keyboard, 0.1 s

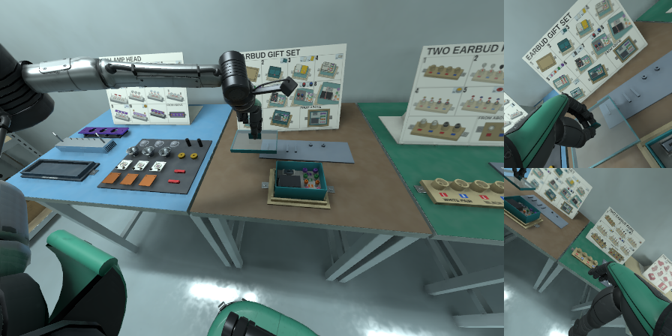R 471 187 -42, 0 100 0, 15 0 99, 96, tips 15 -12 123, 21 106 124, 4 106 125, -13 107 122, -28 104 102. L -13 302 432, 0 100 -1, -13 -1 -99, 0, tips 15 -40 124, 24 -54 125, 6 -54 125, -10 -43 56, -22 -42 51. Base. Camera 422, -6 72 69, 100 8 0

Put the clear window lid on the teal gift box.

L> d14 s13
